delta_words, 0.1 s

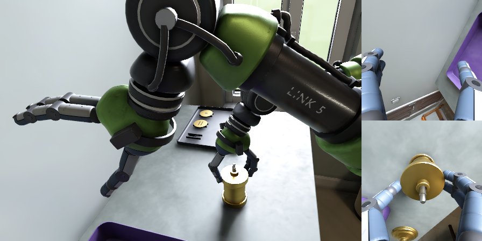R 91 495 507, 2 100 0, 97 -1 25, 69, tips 0 -43 145, 12 43 146, -12 43 146. L -171 192 261, -88 46 15, 45 89 -8, 126, tips 0 75 145, 12 -74 147, -12 -74 147. Base. Camera 598, -6 51 86, 99 12 0

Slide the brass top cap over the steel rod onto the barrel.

R up 1 tipaway 0 open 1t500498500i500502500m500502500 L right 0 B500500500
